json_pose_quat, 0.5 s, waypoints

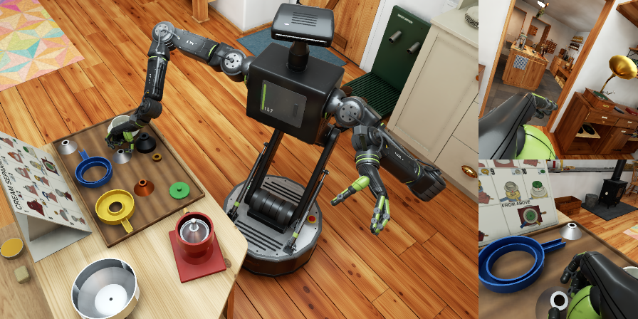R 412 -512 800, 49 13 -86, 25 -97 0, 23, tips 17 20 106, 17 73 107, 7 43 74, -10 40 66, -21 39 59. L 444 368 1142, 89 -20 -41, -30 -93 -20, 96, tips 15 12 123, 21 -106 124, 4 -106 125, -13 -107 122, -28 -104 102. Base. Camera 1061 377 1965, -57 -31 -76, -52 85 3
{"right": {"position": [0.412, -0.512, 0.800], "rotation": [0.033, -0.958, -0.120, -0.259], "gripper": 0.023, "thumb": [0.017, 0.020, 0.106], "index": [0.017, 0.073, 0.107], "middle": [0.007, 0.043, 0.074], "ring": [-0.010, 0.040, 0.066], "little": [-0.021, 0.039, 0.059]}, "left": {"position": [0.444, 0.368, 1.142], "rotation": [0.002, -0.820, 0.183, -0.543], "gripper": 0.096, "thumb": [0.015, 0.012, 0.123], "index": [0.021, -0.106, 0.124], "middle": [0.004, -0.106, 0.125], "ring": [-0.013, -0.107, 0.122], "little": [-0.028, -0.104, 0.102]}, "base": [0.000, 0.000, 0.000]}

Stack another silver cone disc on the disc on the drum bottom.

{"right": {"position": [0.411, -0.512, 0.789], "gripper": 0.013, "thumb": [0.018, 0.026, 0.106], "index": [0.017, 0.066, 0.107], "middle": [0.007, 0.044, 0.073]}, "left": {"position": [0.445, 0.368, 1.142]}}
